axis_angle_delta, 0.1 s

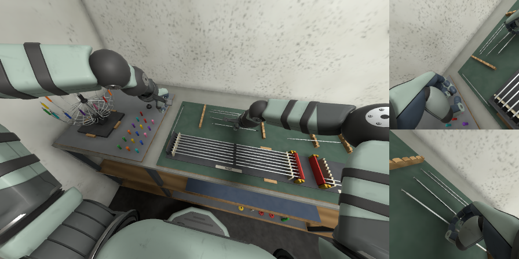R 589 -102 27, -1 13 -99, 99 -17 -3, 0, tips 14 33 90, 16 45 92, 6 36 59, -8 34 53. L 474 210 204, 0 0 -100, -100 0 0, 2, tips 14 -29 91, 15 -51 92, 5 -37 62, -8 -34 55. Base. Head 12 52. Camera 128 16 557, 60 13 -79, 21 -98 0

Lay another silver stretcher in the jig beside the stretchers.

right position: 0.0 -0.1 2.7; rotation: -0.04 0.98 0.17 2.9; thumb: 0.0 0.2 -0.1; index: 0.0 -0.2 -0.1; middle: 0.0 0.0 0.1; ring: 0.0 0.0 0.0
left position: 0.0 0.0 0.0; gripper: 0.2; thumb: 0.0 0.0 0.0; index: 0.0 0.0 0.0; middle: 0.0 0.0 0.0; ring: 0.0 0.0 0.0
base: 0.0 0.0 0.0
